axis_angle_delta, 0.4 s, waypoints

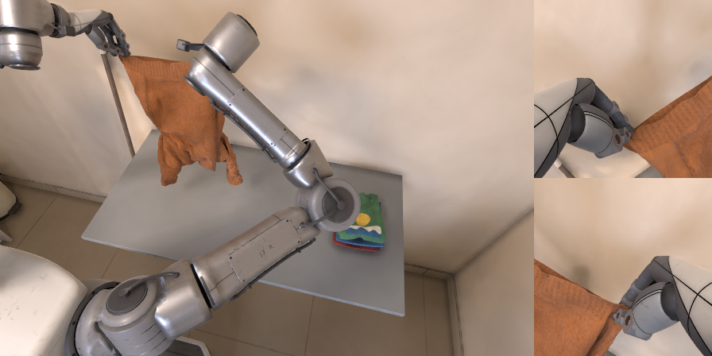R 649 -199 644, 21 29 -93, 96 14 26, 0, tips 19 50 131, 17 64 136, 5 57 134, -11 55 132. L 650 62 644, 23 -21 -95, -95 14 -26, 0, tips 20 -55 130, 23 -62 137, 6 -58 136, -11 -51 132. Base. Camera -5 -466 1104, 60 13 -79, 23 -97 1

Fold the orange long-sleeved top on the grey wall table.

right position: 0.5 0.0 0.4; thumb: 0.2 2.4 -1.3; index: 0.4 -2.5 -1.0; middle: 0.0 -0.8 -0.4; ring: 0.0 0.0 0.0
left position: 0.5 0.0 0.5; thumb: 0.2 -2.2 -1.3; index: -0.2 2.5 -1.1; middle: 0.0 1.1 -0.6; ring: 0.0 0.0 0.0
base: 0.0 0.0 0.0
